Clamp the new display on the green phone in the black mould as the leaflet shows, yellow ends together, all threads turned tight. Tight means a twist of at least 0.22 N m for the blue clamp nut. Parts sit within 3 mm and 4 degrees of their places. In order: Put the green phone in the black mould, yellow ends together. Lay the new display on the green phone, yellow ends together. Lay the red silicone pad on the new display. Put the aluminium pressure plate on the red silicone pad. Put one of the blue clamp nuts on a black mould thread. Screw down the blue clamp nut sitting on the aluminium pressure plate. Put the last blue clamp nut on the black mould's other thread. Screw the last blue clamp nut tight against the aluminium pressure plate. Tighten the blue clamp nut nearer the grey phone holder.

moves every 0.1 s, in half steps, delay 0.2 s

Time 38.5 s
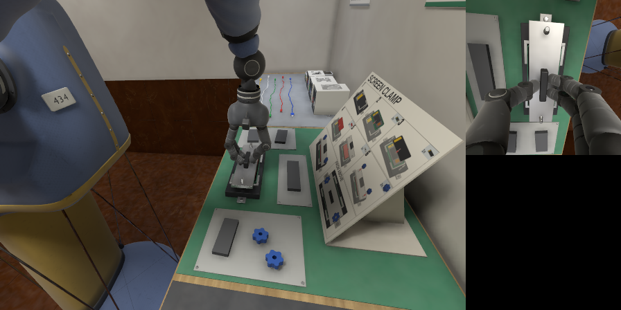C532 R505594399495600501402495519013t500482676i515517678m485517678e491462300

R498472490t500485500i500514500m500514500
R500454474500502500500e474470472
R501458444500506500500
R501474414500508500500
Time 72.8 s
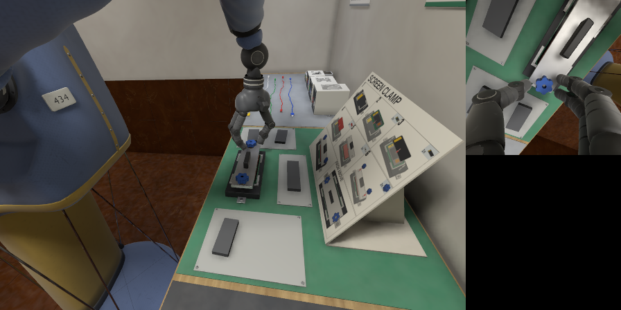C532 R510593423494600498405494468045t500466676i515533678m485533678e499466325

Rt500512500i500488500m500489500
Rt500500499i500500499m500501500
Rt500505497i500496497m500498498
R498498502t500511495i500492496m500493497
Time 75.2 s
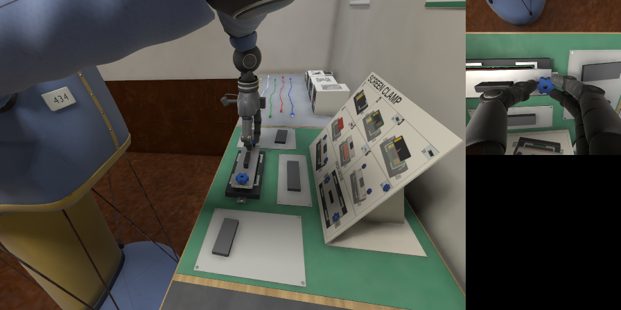C532 R509593422502600506526494596023t500477676i515522678m485522677e502485312

R498498504500544500500i500487495m500486495e488448514
R500498502500518500500i500490496m500484495
hold
Rt500519493m500482494
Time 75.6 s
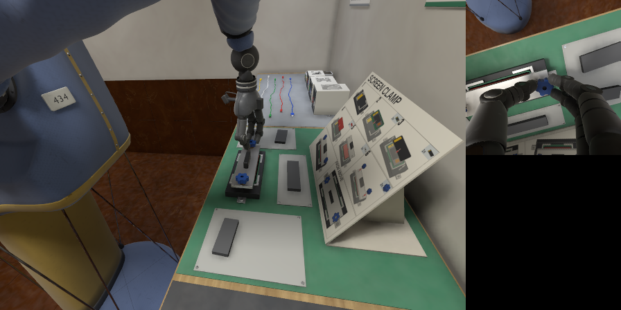C532 R508593423503600505551494586021t500478675i515517677m485524677e500474315

Rt500516495i500493498m500485496
Rt500506498i500497499m500494498
R502496500t500499500i500501500m500501500
R502494500t500498500i500502500m500502500
R502490500t500497500i500503500m500503500
R502468500t500496500i500504500m500503500
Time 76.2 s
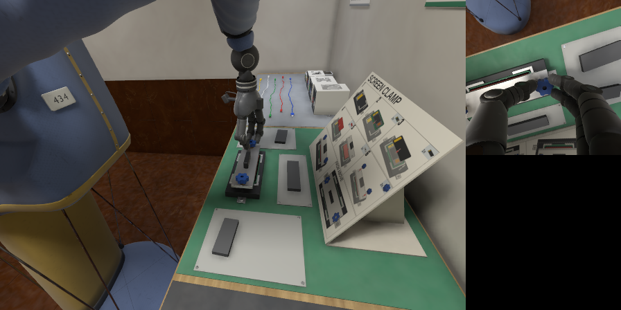C532 R508593423503600505552494585023t500477676i515518677m485525678e500474315

R500438502t500488500i500516500m500510500
R498412504t500487500i500517500m500510500e478448492
R496398502m500508500e470434494
R498404502i500506500e462416500
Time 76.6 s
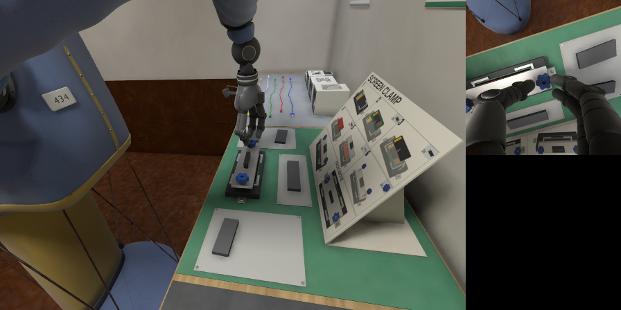C532 R509586423503600505552494585034t500471676i515525677m485530678e498470314

R498426502i500502501e464422504
R498458504t500499501m500501500e478456504
hold
hold
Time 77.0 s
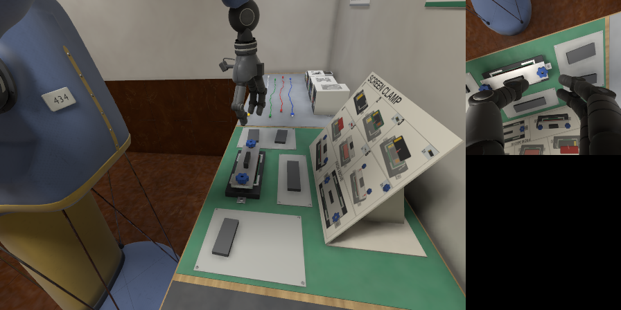C532 R509567422503600505552494585054t500461676i515538677m485537678e491453314

hold
hold
hold
hold
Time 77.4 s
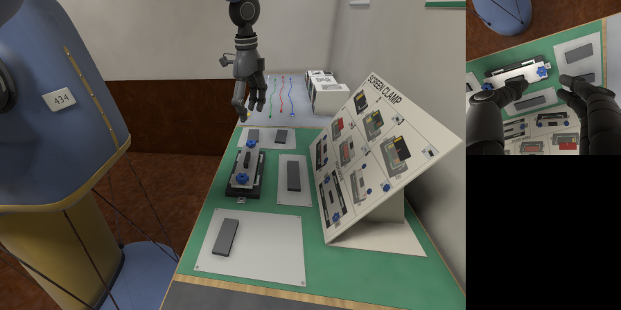C532 R509566423503600505552494585055t500460677i515538678m485538678e490451314

R496498502
hold
hold
hold
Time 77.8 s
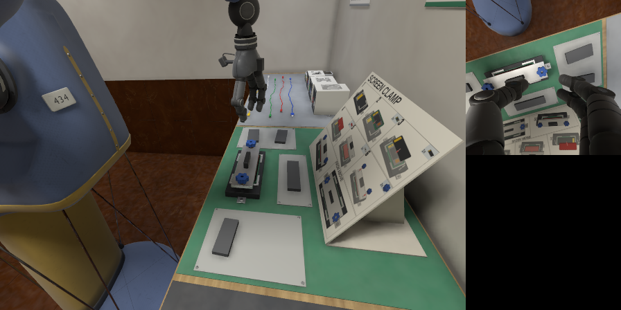C532 R509566423503600505551494586055t500460677i515538678m485538678e490451314

hold
hold
hold
hold
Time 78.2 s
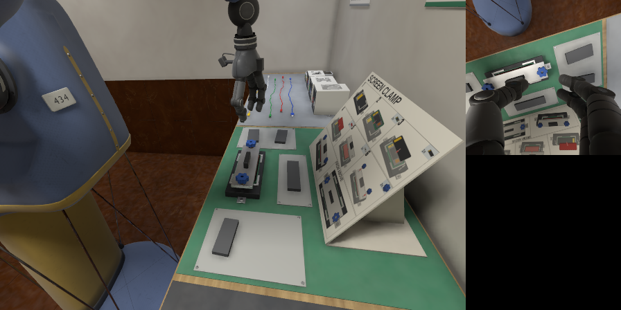C532 R509566423503600505551494586055t500460677i515538678m485538678e490451314

hold
hold
hold
hold
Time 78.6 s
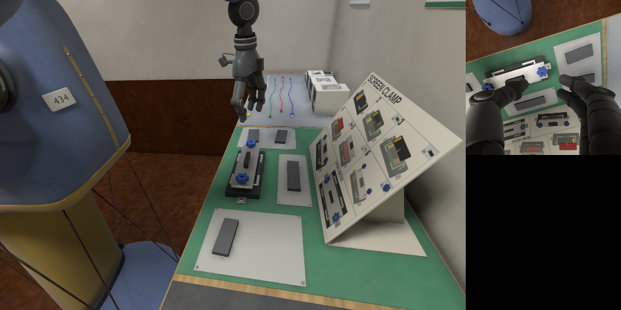C532 R509566423503600505551494586055t500460677i515538678m485538678e490451314

done
